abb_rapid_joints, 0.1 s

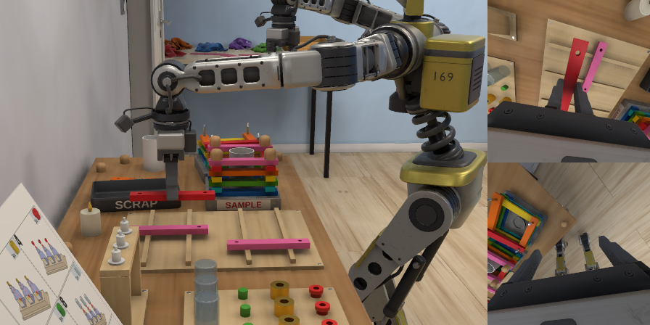R joints 104 20 -85 97 -76 98 -101, 402 -30 243, 0 0 -100, 0 -100 0, 110. L joints 67 98 -74 69 95 -85 6, 269 678 119, 0 1 -100, 57 -82 -1, 21. Torso joints 370. Base. Camera -416 1614 509, 48 -83 -28, -87 -50 1
T_ROB_R: MoveAbsJ [103.9,20.0,-84.8,97.0,-75.6,98.1,-101.3], vmax, fine, tool0;
T_ROB_R: g_MoveTo 110.0;
T_ROB_L: MoveAbsJ [67.2,98.4,-73.8,69.0,94.9,-85.2,5.6], vmax, fine, tool0;
T_ROB_L: g_MoveTo 20.8;
Set_torso [369.9];
Set_base [0.0,0.0,0.0];

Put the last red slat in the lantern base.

T_ROB_L: MoveAbsJ [73.8,99.5,-74.9,80.5,92.7,-89.3,17.0], vmax, fine, tool0;
T_ROB_L: g_MoveTo 0.0;
